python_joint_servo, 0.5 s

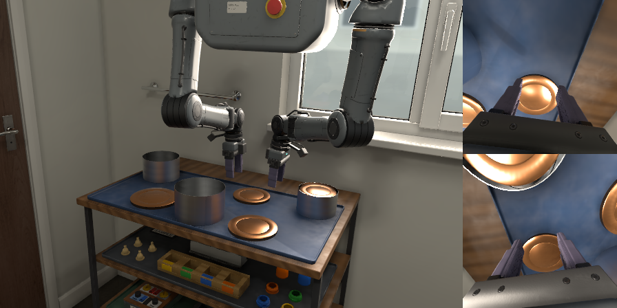R joints 1 -2 -45 82 -15 -81 -32, 299 63 89, -1 7 -100, -100 -3 1, 62. L joints -22 -5 4 104 -2 -82 -92, 295 230 90, 0 -7 -100, 100 2 0, 62. Torso joints 702. Base. Camera -905 -394 576, 84 45 -29, 48 -88 3
right.servo_j([0.009, -0.026, -0.781, 1.437, -0.267, -1.414, -0.554])
right.gripper.move(0.062)
left.servo_j([-0.382, -0.094, 0.068, 1.817, -0.033, -1.435, -1.611])
left.gripper.move(0.062)
torso.move(0.702)
base.move(0.000, 0.000, 0.000)

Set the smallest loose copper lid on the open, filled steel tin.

right.servo_j([0.041, -0.039, -0.814, 1.331, -0.245, -1.336, -0.547])
left.servo_j([-0.362, -0.108, 0.094, 1.734, 0.021, -1.368, -1.691])
